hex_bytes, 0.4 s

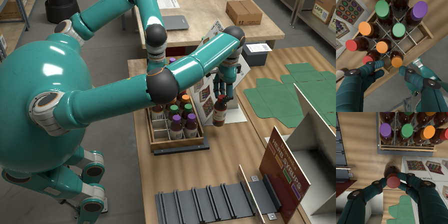R 203 665 816, 0 100 1, -25 -1 97, 18, tips 0 -17 144, 12 19 146, -12 18 146. L -27 689 881, 2 100 4, -60 5 -80, 31, tips 0 24 144, 12 -24 146, -12 -24 146. Base. Camera 856, 1 67 74, 100 -1 0

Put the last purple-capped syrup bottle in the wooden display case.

A789DB47B80880C9D4F978008157F98007ED7F38007F37F96E73BF8377C98096B0B5A80080C8018007F180D8007EE800800800800
